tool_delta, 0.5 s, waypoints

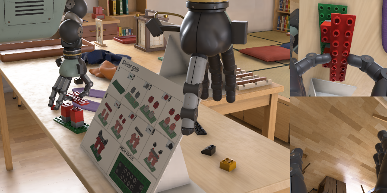R 89 222 602, 1 100 0, 42 0 91, 126, tips 0 -75 145, 23 74 147, 0 74 147, -23 74 147. L -241 469 1348, 0 100 -1, 77 0 64, 25, tips 0 23 130, 23 -81 144, 0 -19 130, -23 -84 143. Base. Camera 1336, 0 32 95, 100 1 0

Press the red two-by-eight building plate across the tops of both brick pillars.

R501500499 L494497506500500500485t500487493i500500500m500518490r500496497 B500500500
